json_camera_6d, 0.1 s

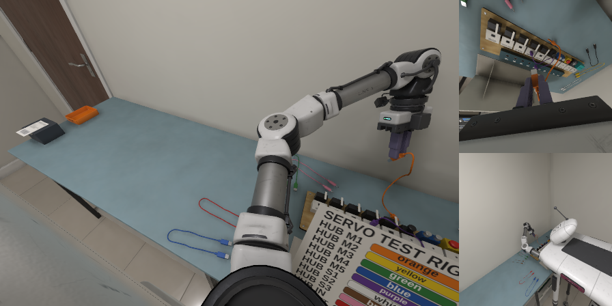R 470 0 502, 14 93 35, 96 -21 17, 13. Base. Camera 642, 0 -71 -71
{"arm": {"position": [0.470, 0.000, 0.502], "rotation": [-0.227, -0.310, 0.923, 0.964, -0.207, 0.168], "gripper": 0.013}, "base": [0.000, 0.000, 0.000]}

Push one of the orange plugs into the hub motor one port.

{"arm": {"position": [0.453, 0.037, 0.500], "rotation": [0.029, -0.366, 0.930, 1.000, 0.017, -0.024], "gripper": 0.000}, "base": [0.000, 0.000, 0.000]}
